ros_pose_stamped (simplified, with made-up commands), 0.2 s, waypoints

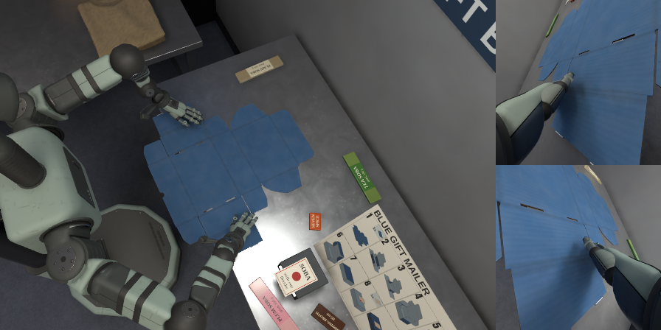R 473 -250 796, -5 -4 -100, 82 57 -7, 25, tips 47 87 62, 22 121 81, 2 129 85, -15 122 82. L 458 248 795, -4 5 -100, -84 53 6, 25, tips 47 -87 63, 22 -120 83, 3 -129 86, -15 -122 82. Base. Camera 338 -501 2097, 20 33 -92, 90 -43 4
right_pose: {position: {x: 0.4732, y: -0.2495, z: 0.7959}, orientation: {x: -0.465, y: -0.885, z: 0.031, w: 0.014}}
right_gripper: {position: 0.0248}
right_thumb: {thumb_x: 0.0466, thumb_y: 0.0872, thumb_z: 0.0623}
right_index: {index_x: 0.0225, index_y: 0.1205, index_z: 0.0811}
right_middle: {middle_x: 0.0016, middle_y: 0.1288, middle_z: 0.0853}
right_ring: {ring_x: -0.0147, ring_y: 0.1221, ring_z: 0.0815}
left_pose: {position: {x: 0.4581, y: 0.2477, z: 0.7950}, orientation: {x: 0.482, y: -0.876, z: -0.030, w: 0.007}}
left_gripper: {position: 0.0248}
left_thumb: {thumb_x: 0.0466, thumb_y: -0.0869, thumb_z: 0.0626}
left_index: {index_x: 0.0222, index_y: -0.1198, index_z: 0.0826}
left_middle: {middle_x: 0.0027, middle_y: -0.1289, middle_z: 0.0857}
left_ring: {ring_x: -0.0147, ring_y: -0.1216, ring_z: 0.0818}
base: {forward: 0.0000, left: 0.0000, turn_left: 0.000}

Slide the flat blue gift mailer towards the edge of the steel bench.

right_pose: {position: {x: 0.4697, y: -0.2471, z: 0.7925}, orientation: {x: -0.454, y: -0.890, z: 0.040, w: 0.022}}
right_gripper: {position: 0.0222}
right_index: {index_x: 0.0224, index_y: 0.1205, index_z: 0.0811}
right_middle: {middle_x: 0.0110, middle_y: 0.1226, middle_z: 0.0915}
right_ring: {ring_x: -0.0146, ring_y: 0.1211, ring_z: 0.0822}
left_pose: {position: {x: 0.4542, y: 0.2453, z: 0.7913}, orientation: {x: 0.473, y: -0.880, z: -0.041, w: 0.017}}
left_gripper: {position: 0.0219}
left_thumb: {thumb_x: 0.0468, thumb_y: -0.0870, thumb_z: 0.0621}
left_index: {index_x: 0.0228, index_y: -0.1210, index_z: 0.0813}
left_middle: {middle_x: 0.0119, middle_y: -0.1229, middle_z: 0.0907}
left_ring: {ring_x: -0.0146, ring_y: -0.1214, ring_z: 0.0820}
base: {forward: -0.0001, left: 0.0000, turn_left: 0.000}
